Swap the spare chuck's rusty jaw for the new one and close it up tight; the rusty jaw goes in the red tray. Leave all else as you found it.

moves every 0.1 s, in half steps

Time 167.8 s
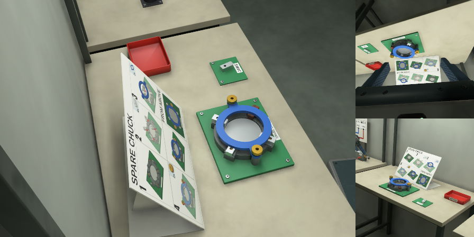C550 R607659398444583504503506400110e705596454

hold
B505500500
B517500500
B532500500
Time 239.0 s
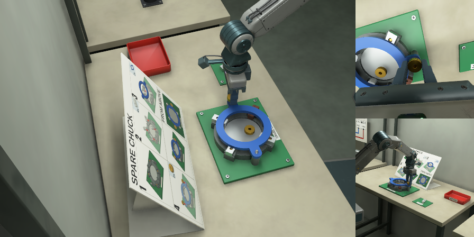C550 R528717445500600501491499600029e604622471

R500492500
R501486494
R502488481
R502492467
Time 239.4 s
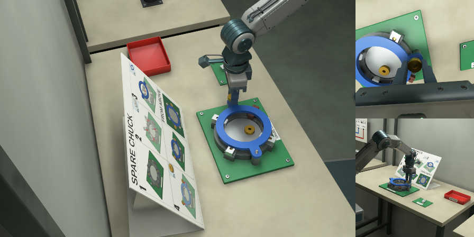C550 R528715443500600501491499600029e605622470

R501496446
R504498431
R506510422
R504522425
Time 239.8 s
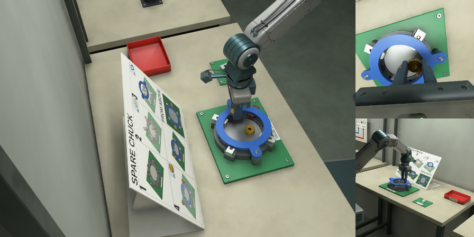C550 R529716428500600501491499600029e602622464

R501538446498500500500
R501550471
R502544489
R501530498
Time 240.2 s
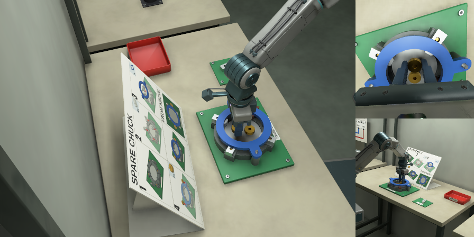C550 R529725422500600500491500600029e598626461

R500516500
R500508500
hold
hold
R500500502500500500511
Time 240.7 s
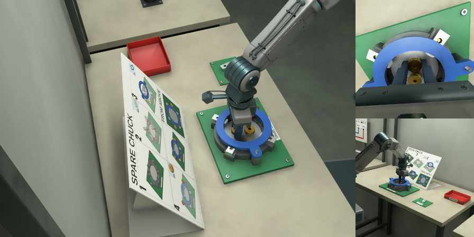C550 R529727422500600500491500600029e597626461

hold
R500500500
hold
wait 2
R500486500
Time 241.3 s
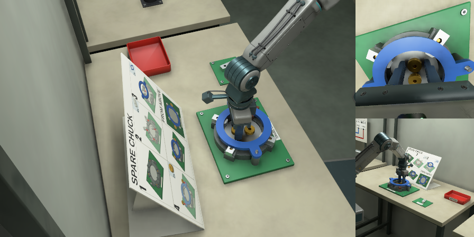C550 R529727422500600500491500600040e597626461

R500470502500500502500
R501452504502496516500
R502440510504492532500
R503442520502490543500
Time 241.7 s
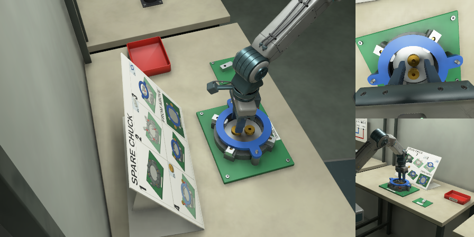C550 R529717423488599501489497599040e605619460

R501456529499490546532
R499470539494490545500
R499482546492490545500
R500490551490488544500
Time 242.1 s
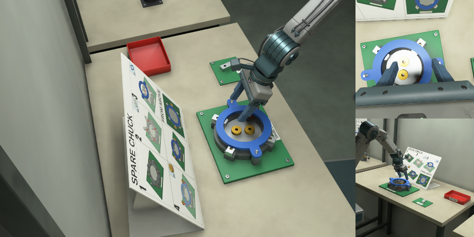C550 R529710431455589496483496598072e623607461

R500496551487486540500
R501498547488490534500
R501500537490492525500
R499500521493494514500
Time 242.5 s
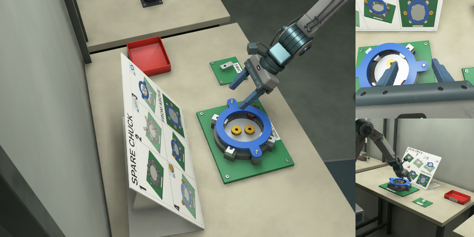C550 R530710441435574484475499597072e630604460

R499500513
R499498504499500502500
hold
R500500500
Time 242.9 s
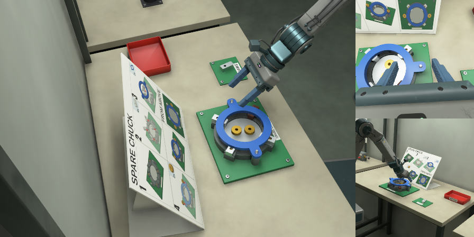C550 R529710442433572482474500597072e630604461

hold
R500502500500500500497
R498508499500500500497
R493516498
